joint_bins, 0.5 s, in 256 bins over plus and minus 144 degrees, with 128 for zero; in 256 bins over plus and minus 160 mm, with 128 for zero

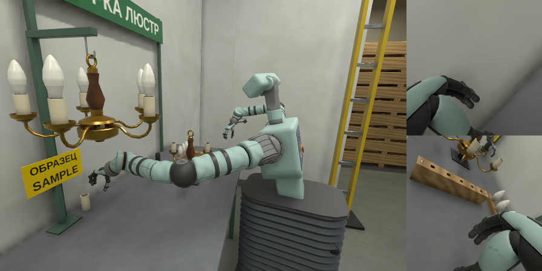R joints 75 110 -72 97 161 -69 -50, 462 -439 121, 0 0 -100, 50 87 0, 46, tips 13 10 105, 20 68 105, 5 68 106. L joints 67 68 -48 64 67 -43 43, 732 464 64, 30 6 -95, -94 -16 -31, 48, tips 12 -9 105, 20 -70 105, 5 -69 105. Torso joints 155. Base. Camera -30 991 498, 43 -87 -24, -89 -45 2

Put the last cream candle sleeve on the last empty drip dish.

128 128 128 128 128 128 128 146 128 128 128 128 128 128 128 128 128 126 129 129 124 133 133 119 152 128 128 128 128 128 128 128 128 128 128 128 128 128
